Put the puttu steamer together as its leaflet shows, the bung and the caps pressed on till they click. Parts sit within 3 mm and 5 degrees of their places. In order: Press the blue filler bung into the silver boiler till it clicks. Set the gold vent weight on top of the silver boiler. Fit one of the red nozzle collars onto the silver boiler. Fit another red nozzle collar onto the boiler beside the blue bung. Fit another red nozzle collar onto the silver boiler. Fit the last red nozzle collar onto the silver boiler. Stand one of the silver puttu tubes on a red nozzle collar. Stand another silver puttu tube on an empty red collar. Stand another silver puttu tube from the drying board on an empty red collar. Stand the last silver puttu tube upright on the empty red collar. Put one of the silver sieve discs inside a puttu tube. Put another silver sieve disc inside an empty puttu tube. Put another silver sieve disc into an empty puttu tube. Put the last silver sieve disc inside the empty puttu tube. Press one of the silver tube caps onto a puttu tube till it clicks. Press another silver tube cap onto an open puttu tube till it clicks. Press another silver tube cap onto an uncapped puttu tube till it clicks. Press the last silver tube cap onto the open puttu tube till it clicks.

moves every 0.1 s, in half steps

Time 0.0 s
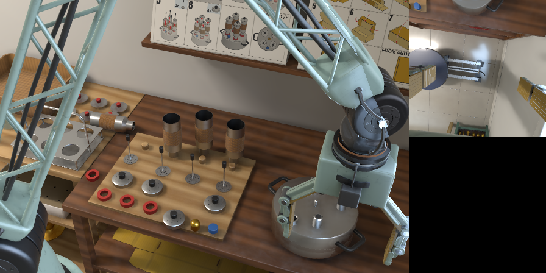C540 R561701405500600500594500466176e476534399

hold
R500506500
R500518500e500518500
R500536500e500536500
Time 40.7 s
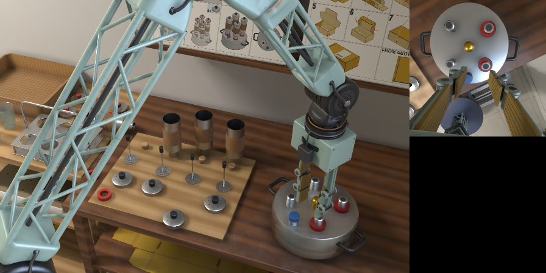C540 R563741472501600500557500418053e493570436

R397498535499500502511
R388508537
R388512534
R389516535
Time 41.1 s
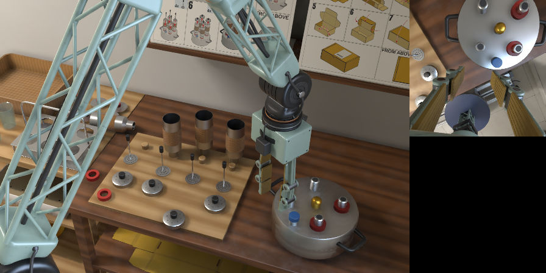C540 R540743479502600500557499418064e481564440

R389518535
R389518535
R389518535
R388520537
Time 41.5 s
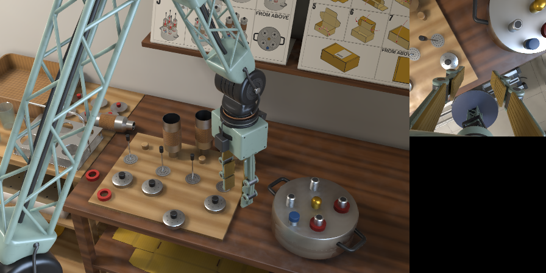C540 R517747487502600499557498418064e471561446

R388520537
R389520535
R389520535
R389520535
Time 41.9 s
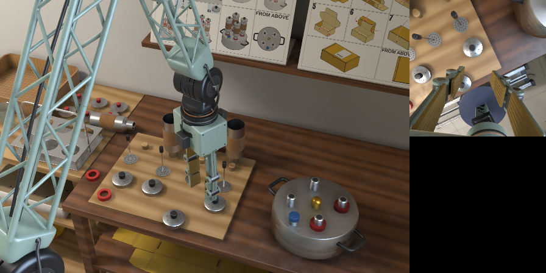C540 R493751494502600499557498418064e460560454

R388520534
R388520537
R388522537
R389520535
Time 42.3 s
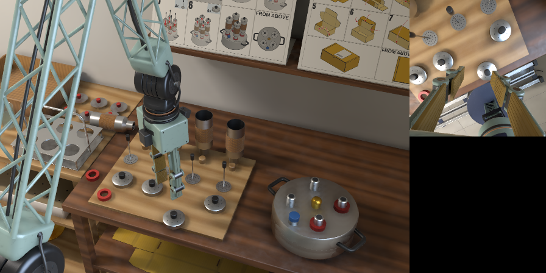C540 R470755501502600499557498418064e449560463

R389520535
R387520536
R387522536
R388522537
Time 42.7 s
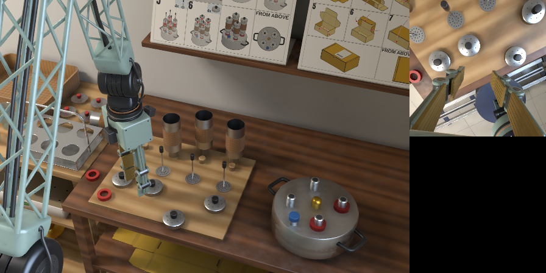C540 R447759508503600499557498418064e436562472

R391524536
R394530535
R403538532
R431540523
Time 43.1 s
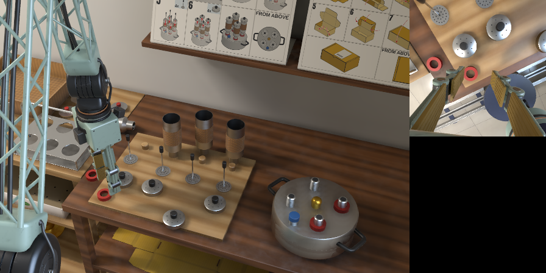C540 R426766515502600499557498418064e422567483

R461536512
R485522505
hold
R500500500
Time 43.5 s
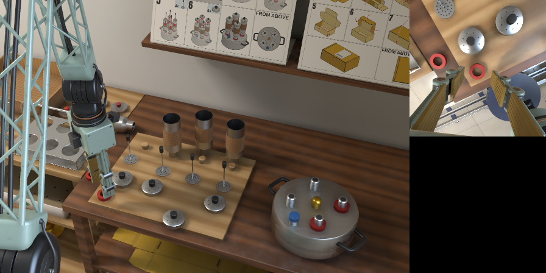C540 R423769516501600500557499418064e419570488

hold
hold
R500520500
R499538502
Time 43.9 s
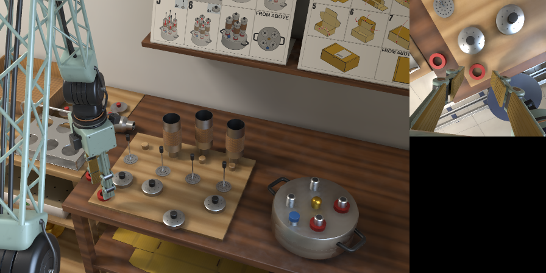C540 R423772516500600500557500418064e420571489

R499542502
R498532499
R500518500
hold
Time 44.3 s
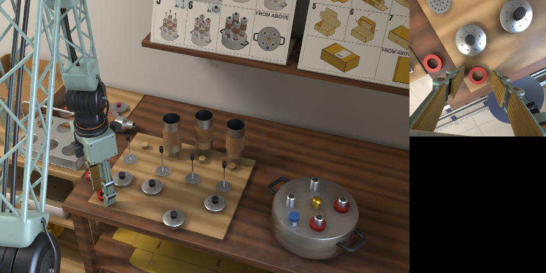C540 R423778516500600500557500418064e421577497

hold
R500498500500500500464
hold
hold
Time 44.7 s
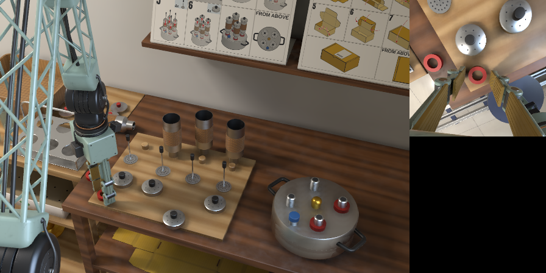C540 R423777516500600500557500418052e421577496

hold
hold
hold
hold
hold
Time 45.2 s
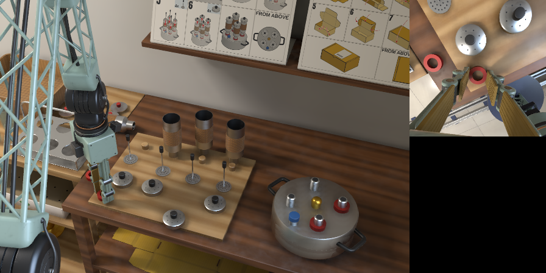C540 R423777516500600500557500418040e421577496

R500484500
R504468500
R525454496500498500500
R553452496500496500500
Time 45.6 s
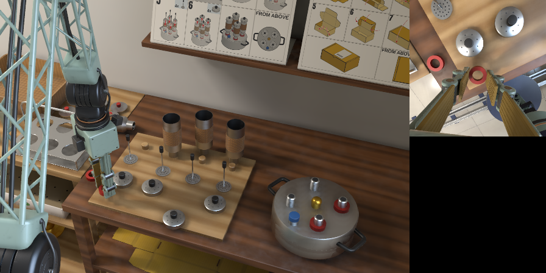C540 R426771516500600500558500419040e422572490

R583456493499492502500
R603464493500490500500
R613474492499488497500
R615478488498488496500
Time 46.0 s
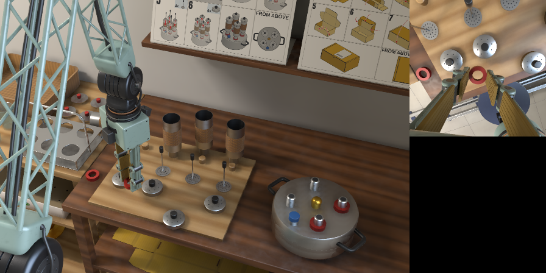C540 R447763514498600501564502423040e436567480

R615480488499488495500
R618480488499490495500
R615480488499490495500
R615482488499488495500
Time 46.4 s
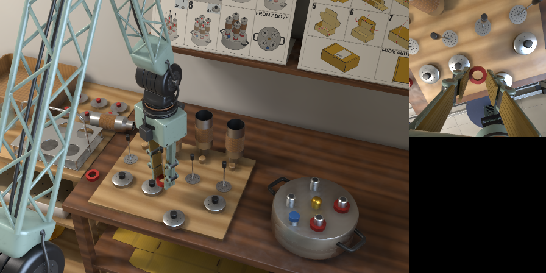C540 R471759512497600501570502429040e450566472

R617480489499488495500
R617480489499488495500
R617482489499490495500
R617482489499490495500
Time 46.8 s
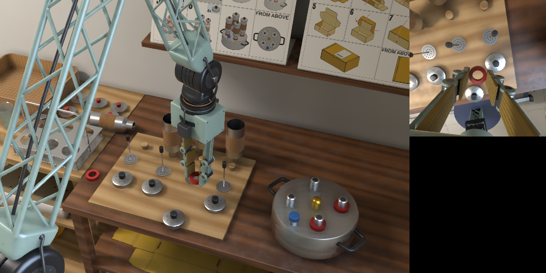C540 R495754510498600501576502435040e462566465

R617482489499488495500
R617482489499488495500
R617482489499488495500
R617480489499490495500
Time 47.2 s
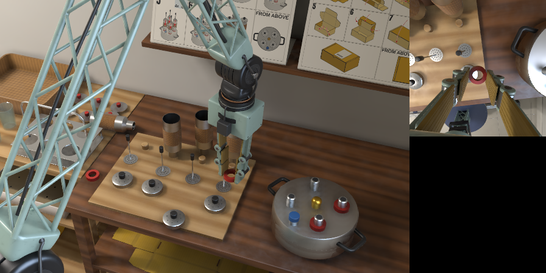C540 R519750508498600500581502442040e473568460

R617480489499490495500
R617482489499488495500
R615484488499488495500
R616484491499490497500
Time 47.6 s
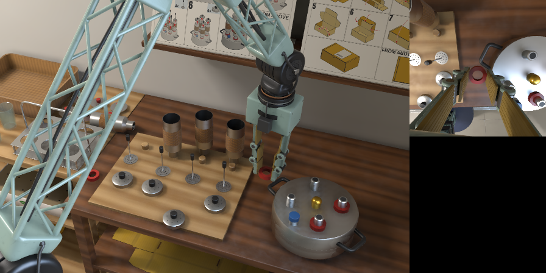C540 R540746506498600500585502448040e483572457

R616482491500488496500
R616486491500488496500
R613492489499488495500
R603506490499490495500
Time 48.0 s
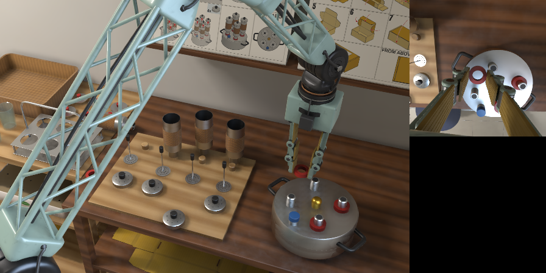C540 R567743504498600500590502456040e495578454

R570518495
R539524497500498496500
R514518499
hold
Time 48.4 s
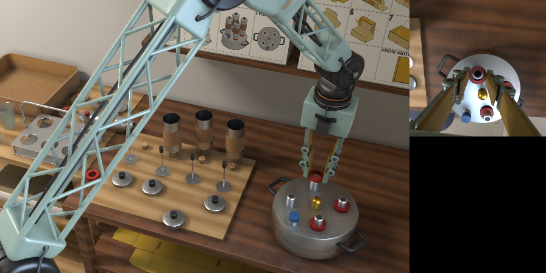C540 R574747503499600500591501458040e502584455

R499500502499500497500
hold
hold
hold
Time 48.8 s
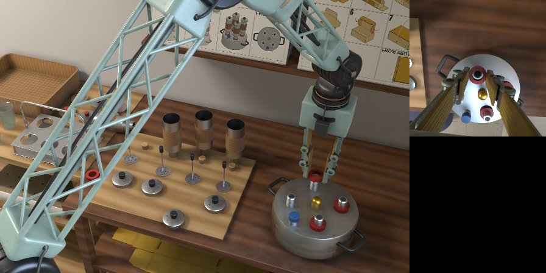C540 R574746504500600500591500458040e501583455

R500514500
R499528497
R501538498
R500536500
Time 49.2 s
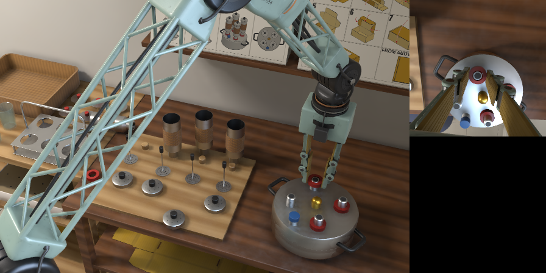C540 R574752503500600500591500458040e503586456

R500534500
R498528499
R500516500
hold
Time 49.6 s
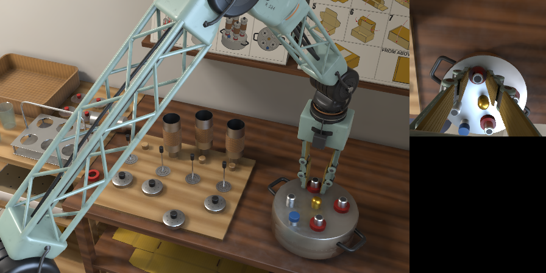C540 R574757503500600500591500458040e505588458

hold
R500502500500500500513
hold
hold
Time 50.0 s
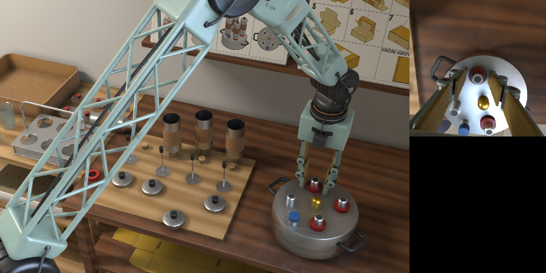C540 R574757503500600500591500458053e506588458

hold
R500490500
R500476500
R500456500
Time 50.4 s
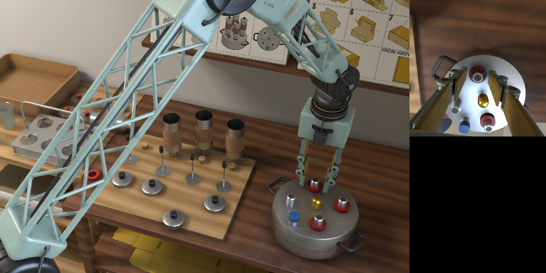C540 R574755503500600500591500458053e505587457

R499438502
R486438504
R463450508500502500500
R434470515500508500500
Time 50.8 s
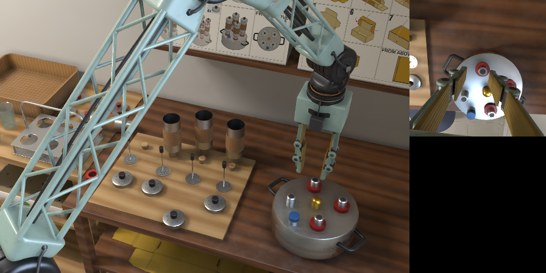C540 R569742505501600500590500457053e498580454

R407482520499518502500
R394492524499522502511
R390500526499520502500
R390504526499518502500
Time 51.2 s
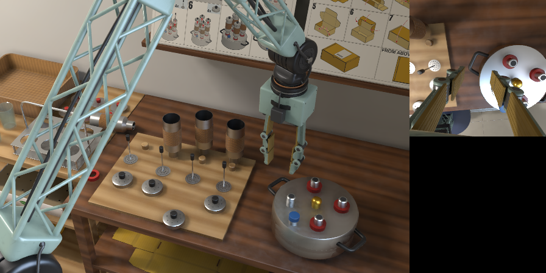C540 R550741509502600500584499445062e485573456

R388504525500518504500
R388504525500518504500
R391504525500518504500
R391506525500518504500
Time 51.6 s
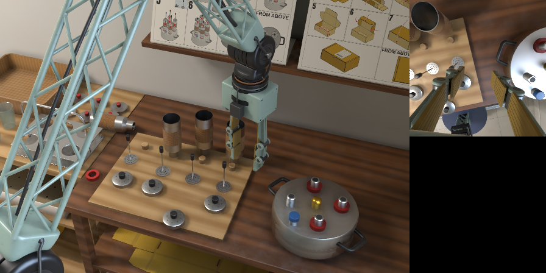C540 R524742515502600499575498433064e472568459

R391504525501518503500
R388504525501518503500
R388504525501518505500
R389504524501518505500
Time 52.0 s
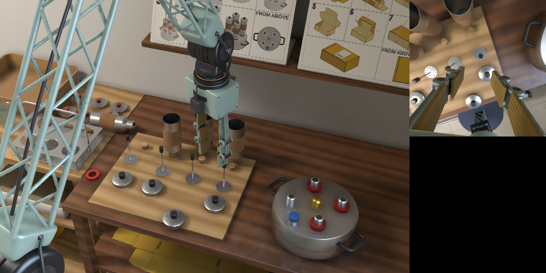C540 R504743519502600499566498425064e460564462

R391506525501518505500
R390506526500518504500
R390506526500518504500
R390510526501518505500
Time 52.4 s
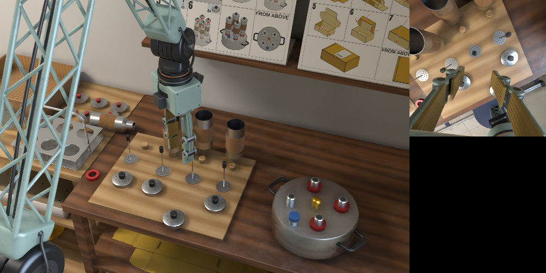C540 R478744525502600499554498416064e448562466

R391516525501520505500
R393522526501518505500
R392526527501518505500
R393532526501518505500
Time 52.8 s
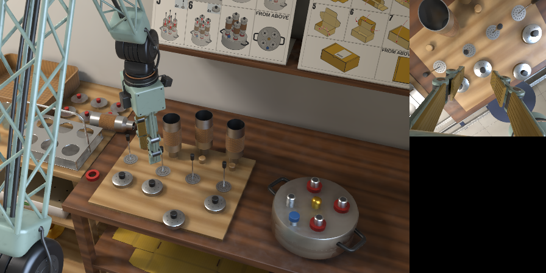C540 R455748530502600500542499409064e437562472

R394536524501516503500
R396540523501516503500
R395542525501516505500
R398544524501518505500
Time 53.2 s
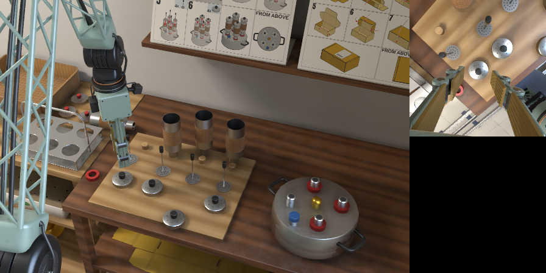C540 R436756534502600499532498405064e425566481

R398544524501518505500
R401548523501518505500
R408554523502516504500
R427554518502512504500
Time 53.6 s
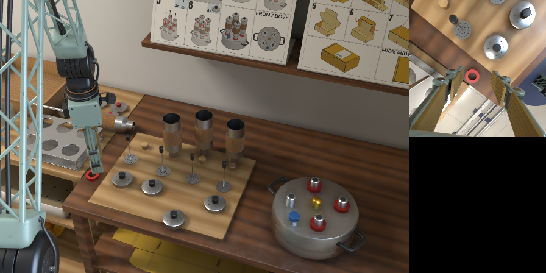C540 R414767538502600499519499402064e413573492

R456546512
R483530506
R494514503
hold
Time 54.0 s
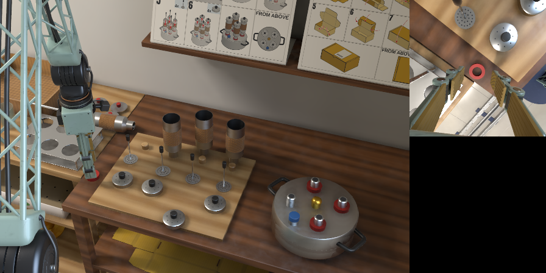C540 R410772539501600500517500401064e409577498

hold
hold
hold
R502520501
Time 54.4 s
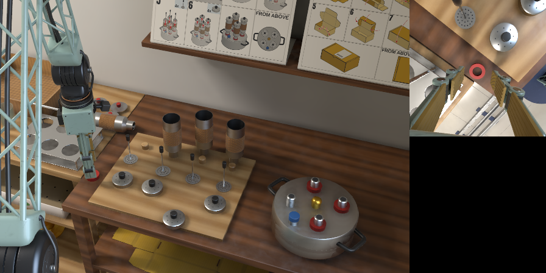C540 R410772539500600500517500401064e410577498

R501538503
R501542503
R500532500
R500518500
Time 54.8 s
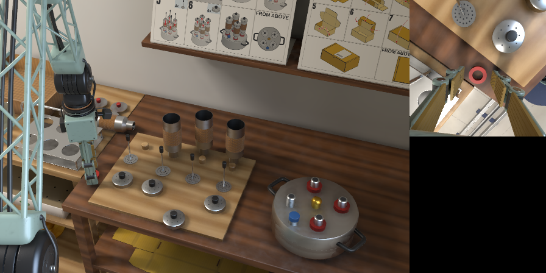C540 R410780540500600500517500401064e410583504

hold
hold
R500498500500500500464
hold
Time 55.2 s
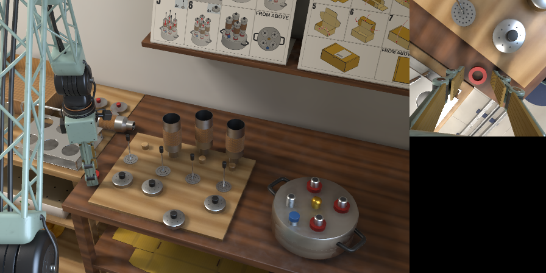C540 R410780540500600500517500401063e410583505

hold
hold
hold
hold
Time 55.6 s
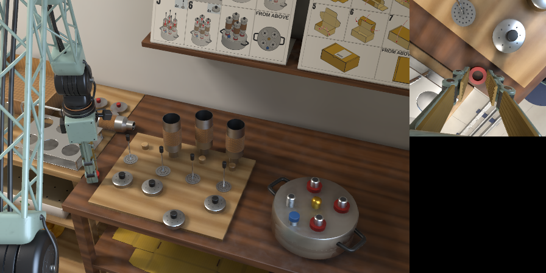C540 R410780540500600500517500401039e410583505

hold
hold
R500484500
R502466501
R509446496
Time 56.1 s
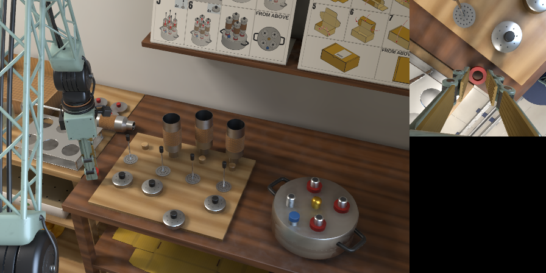C540 R410776540500600500517500401039e410581502

R520438493500496500500
R548442481499490502500
R578454473500484500500
R598468467498482499500
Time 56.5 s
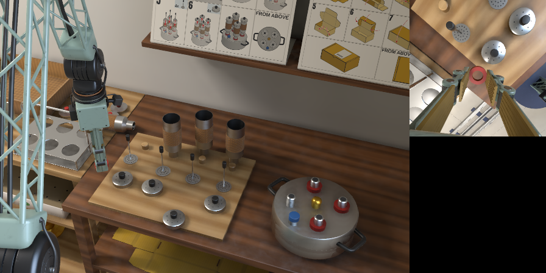C540 R420766537499600501524501403039e417572491

R603474463498482499500
R607480463498482496500
R608482461498482496500
R606482460498482496500
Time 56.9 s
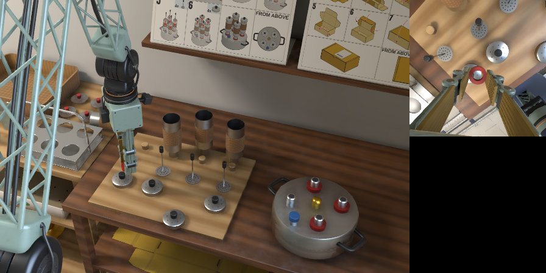C540 R444760528498600501538502408039e432568482

R606482460498480496500
R606484460499478495500
R608484461499478495500
R609482459499480495500
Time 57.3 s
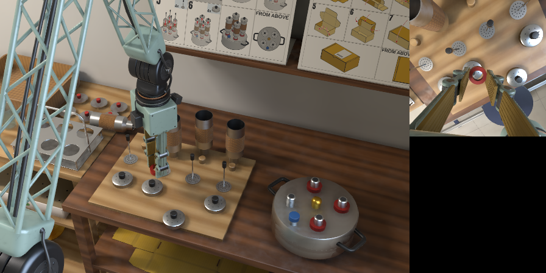C540 R463757521498600501551502414039e445566474

R608482461498480496500
R608482461496480495500
R608484461496480495500
R608484461499480495500
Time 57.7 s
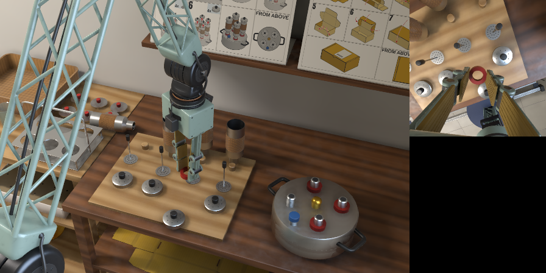C540 R489752512497600501564502423039e457565466

R608482461499480495500
R608482461498480496500
R608482461498482496500
R608484461498482496500
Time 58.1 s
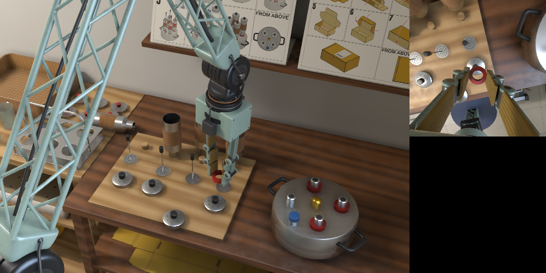C540 R508749505497600501573503432039e468565458

R608482461499480495500
R607484463499480495500
R608484461498480496500
R608484461498480496500
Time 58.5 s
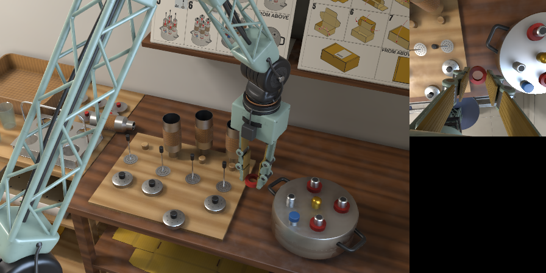C540 R533744497497600501583503445039e478566451

R608486461498478496500
R603496463499478495500
R594506466499482495500
R566518478499490495500
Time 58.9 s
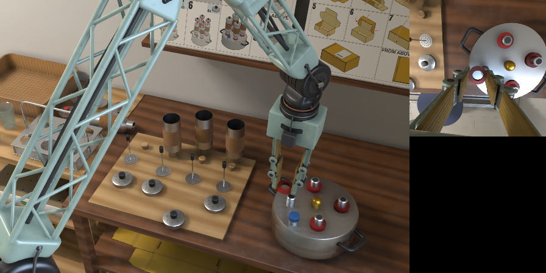C540 R553743489498600501590502457039e488570446

R537524489
R514518496
hold
hold
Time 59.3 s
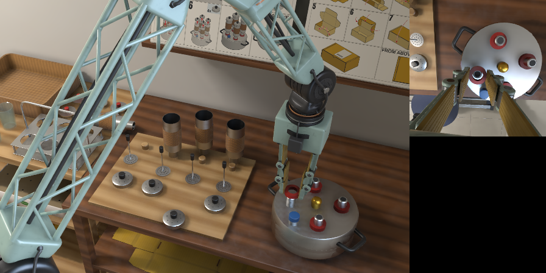C540 R556746489500600500591500457039e491572447

hold
hold
R500510500
R499520497
R499528497
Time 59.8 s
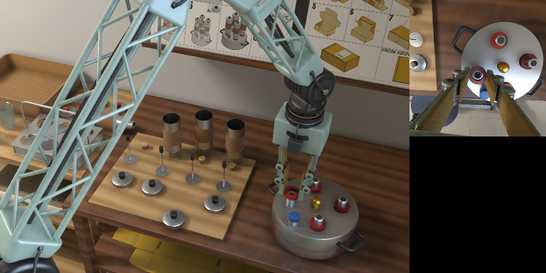C540 R556747488500600500590500457039e492573447

R498528499
R500528500498500499500
R500528500
R500526500
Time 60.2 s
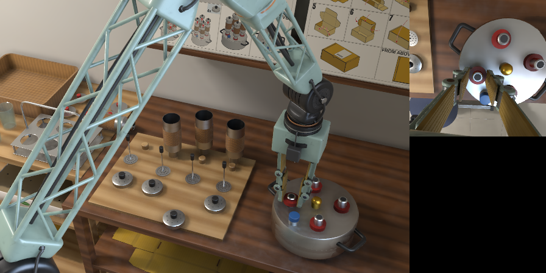C540 R556753488500600499591500457039e495576450

R500520500
R500510500
hold
hold
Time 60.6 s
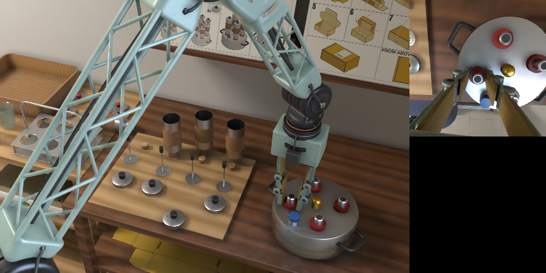C540 R556757488500600499591500458039e497578450

R500502500500500500514
hold
hold
hold
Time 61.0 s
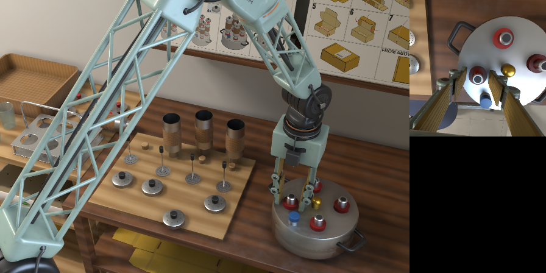C540 R556757488500600499591500458053e497578450

hold
hold
R502492501
R502478501
R500458500
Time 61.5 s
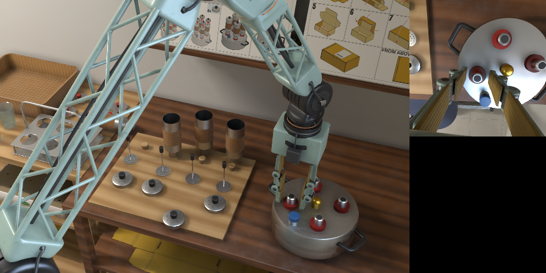C540 R556754488500600499591500458053e496577450

R498440499
R494436510
R485442530
R472458556
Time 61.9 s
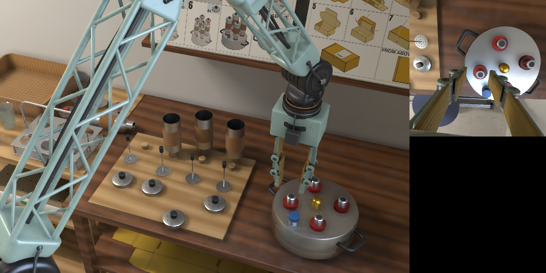C540 R555743491500600500590500457053e488571447

R459466578502500501500
R452474590504500500525
R451480596
R451486596504498500500
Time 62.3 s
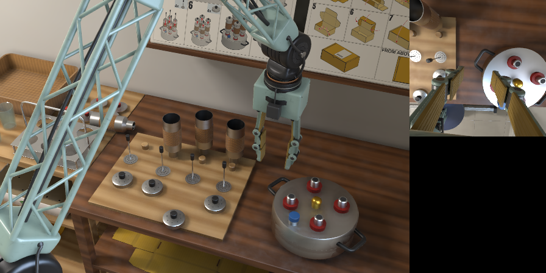C540 R544736511501600501591499458073e480569454

R450488598504498500500
R449486595504500500500
R451484596506500501500
R451486596507500500500
